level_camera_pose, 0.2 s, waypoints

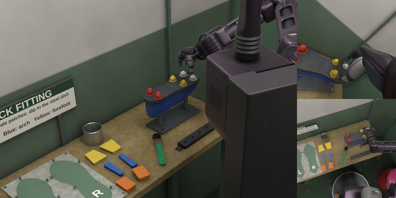R 95 743 1475, -18 96 21, -43 -27 86, 31, tips 12 10 104, 13 68 105, 5 37 62, -8 34 55, -18 33 50. Base. Camera 959, -2 50 86, 100 5 0
R524686619482596521457473586031t500500500i500500500m500500500r500500500l500500500 B500500500

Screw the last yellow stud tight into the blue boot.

R525682617474593527448463577030t500501499
